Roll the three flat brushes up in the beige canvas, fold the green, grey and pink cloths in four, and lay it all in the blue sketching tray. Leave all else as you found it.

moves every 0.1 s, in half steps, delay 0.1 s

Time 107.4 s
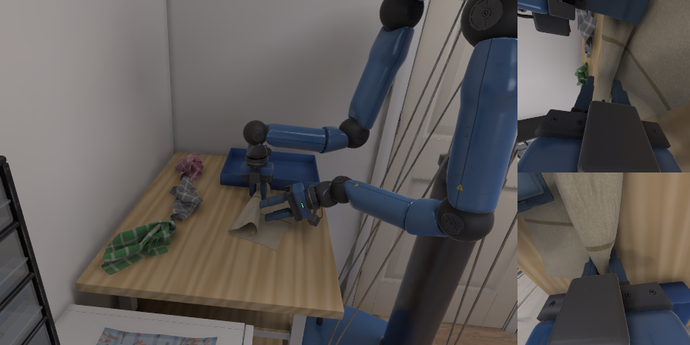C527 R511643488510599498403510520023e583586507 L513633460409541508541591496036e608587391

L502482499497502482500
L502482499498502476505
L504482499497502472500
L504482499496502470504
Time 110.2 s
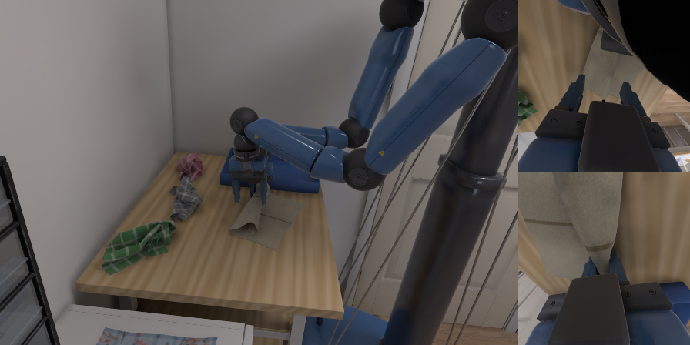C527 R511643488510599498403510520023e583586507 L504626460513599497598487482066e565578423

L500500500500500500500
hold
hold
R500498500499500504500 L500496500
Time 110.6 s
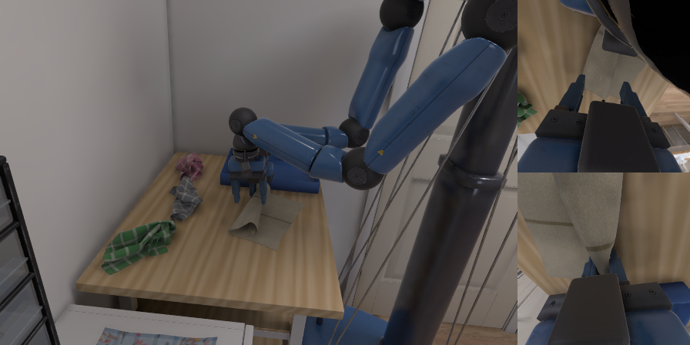C527 R511643488510599498403510520023e583586507 L504626460514599497597486482066e565578423

R500498500501500510500 L500494500
R500500500504500515497 L500492500501500502500
R500498500506500521500 L499492498
R498498501505500526500 L501492498501500502500
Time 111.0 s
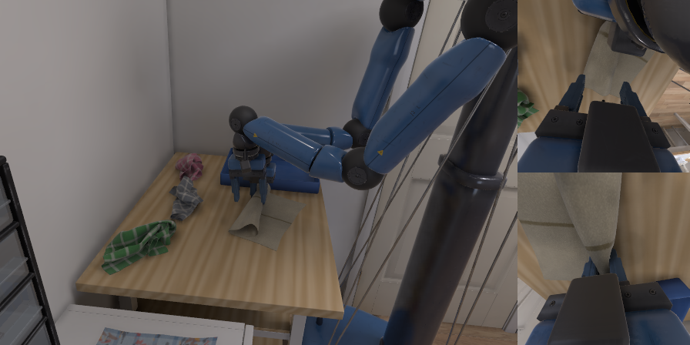C527 R510643488501600500402501520023e586587507 L503625460513599497598487482066e565578423

R498498501505500526497 L499490498
R496498501505500528497 L499488498501500502500
R496498501505500528497 L499488498
R496496501505500528500 L499492498501500502500
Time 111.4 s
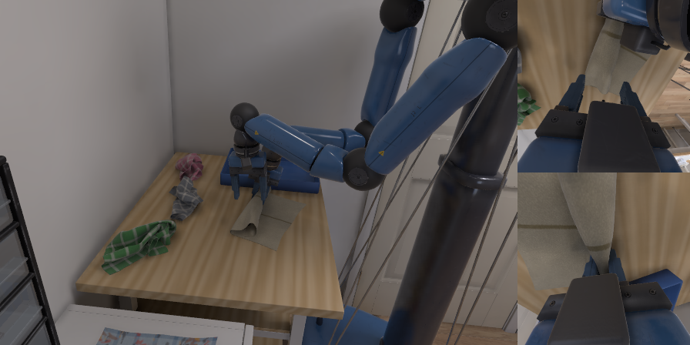C527 R510643488481598503404481519020e596588510 L503623460511599498598488482066e565579423

R496496501505500528497 L498492499
R498496501505500526497 L499492496501500502500
R498494499505500526500 L499492498
R496494499505498526497 L499494498
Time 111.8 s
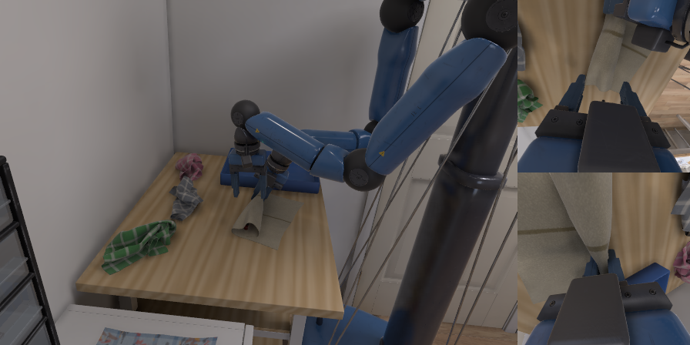C527 R509642489462592507410461519018e605588513 L503621459510599498598490482066e565579422

R496494499505498526497 L498494499501498502500
R496494499507500525497 L498494499
R496494499507500527497 L499494498
R498492499505500528500 L499494498
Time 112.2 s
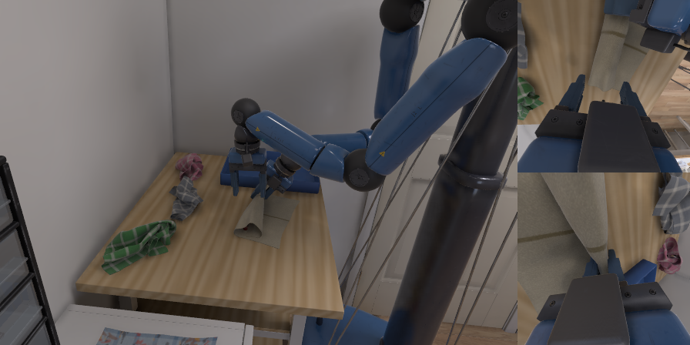C527 R508640488444582511419443516018e612587516 L502620459509600498598491483066e565579422

R498492501505498526497 L499496498
R496492499504498524500 L498496499
R498492499504500522500 L498496499501498502500
R496490499504500522500
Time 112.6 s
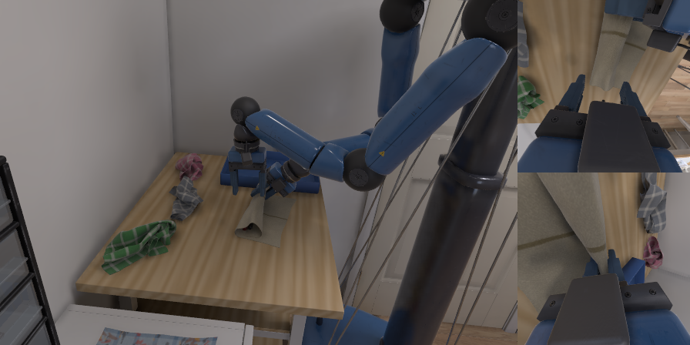C527 R507639488430570513431428513018e617586520 L502619459509600498598491483066e565579422

R496492499504498524500 L499498498
R496490499504498524500
R496488499504498524500 L498498499
R496488499504498524500 L498498499500498500500
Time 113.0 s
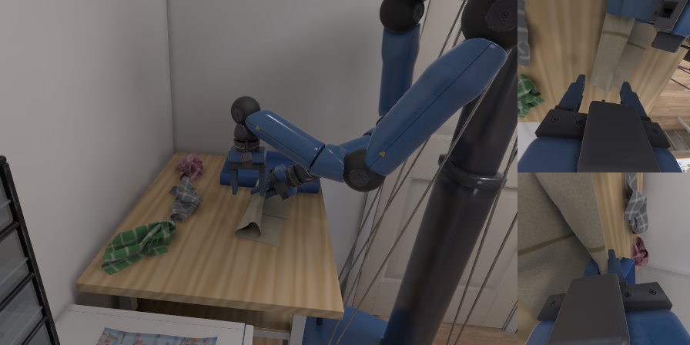C527 R506637488418556514445417510018e619585523 L502618458509600499598491484066e565579422

R496488499504500524497 L498498499
R494488500504500524500 L499498498
R493488498504498522500 L499498498
R495488497503498520500 L498498499
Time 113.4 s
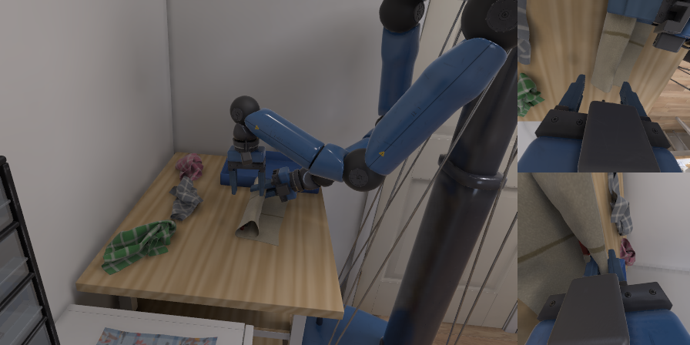C527 R505634488410540515460408507018e619585525 L501618458509600499598491485066e565579422

R497490497503498518497 L498498499
R498492499502500516497
R498492499501500512500
R498494499502500508500 L499498498500498500500
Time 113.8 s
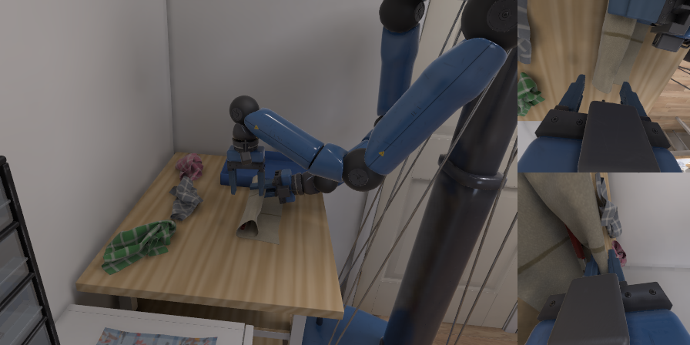C527 R504632487405528514473404505018e618585525 L501618458509600499598491485066e565579422

R498496501502500506500
R500498500 L500500500
hold
hold
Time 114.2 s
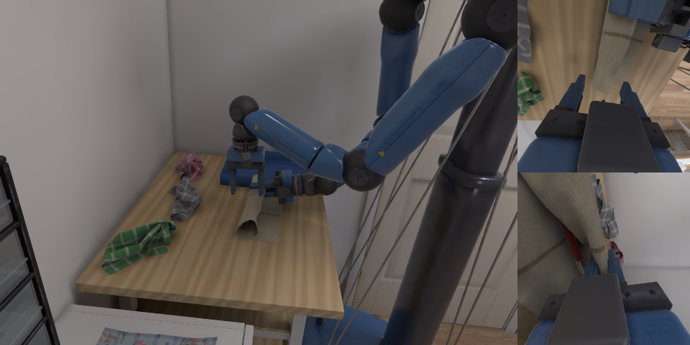C527 R504632487404525514476403504018e617585524 L501618458509600499599491486066e565579422

hold
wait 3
L500498500
hold
hold
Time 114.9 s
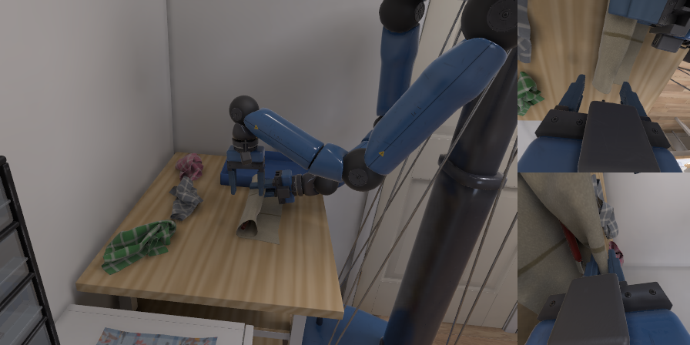C527 R504632487404525514476403504018e617585524 L501618458509600499599491486066e564578422

hold
R500500500498500494500
R500502500497500488500
R498502501498500484500
R498504501497500480500
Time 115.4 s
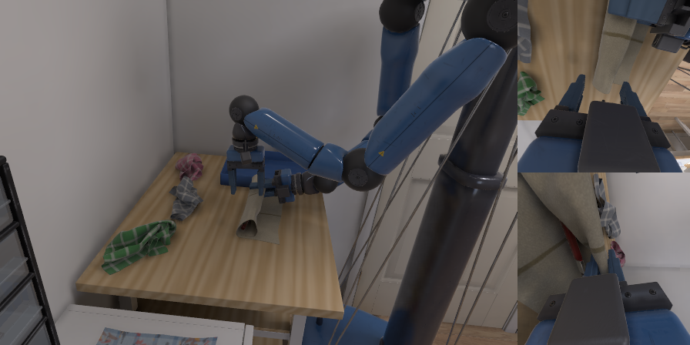C527 R504632487405529514471404505018e618585524 L501618458509600499599491486066e564578422

R498504501496500476500
R501504502495502474500
R500506500495502472500
R500506500497500472500
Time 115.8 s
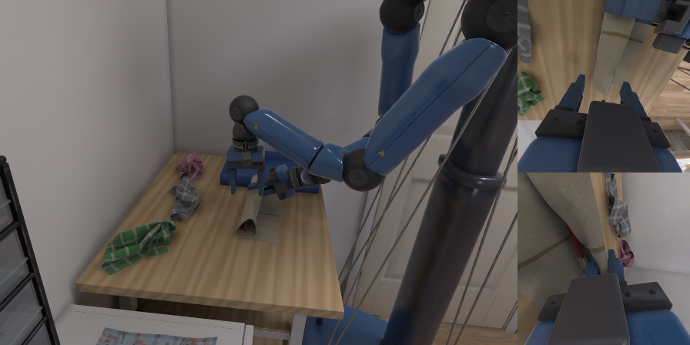C527 R503633487412545514456411508018e618585523 L501618458509600499599491486066e564578422

R498504501497500472500
R499504498495502472500
R499506498495502474497
R500506500495500474500
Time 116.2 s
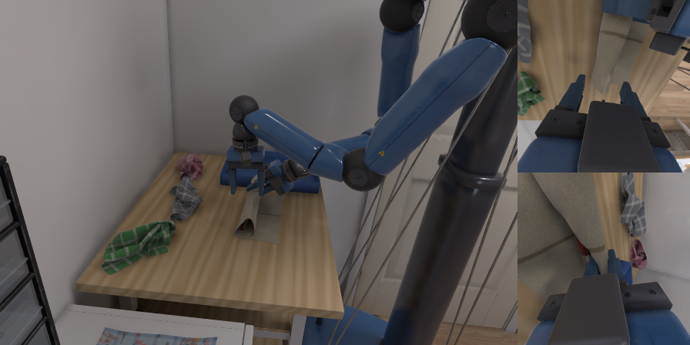C527 R503634487424563513438423511018e616586520 L501618458509600499599491486066e564578422

R500504500495500474500
R500506500495502472500
R500506500495502472500
R500504500495500474500
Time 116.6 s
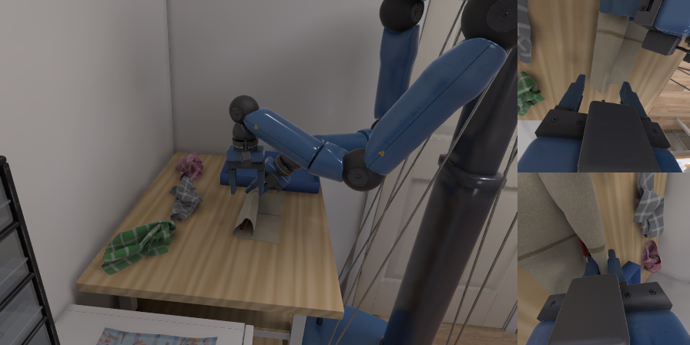C527 R503636487438578511424437514018e611587516 L501618458509600499599491486066e564578422

R502504499495500474500
R502506499495500474500
R502506499496502476500
R504504501496502478500
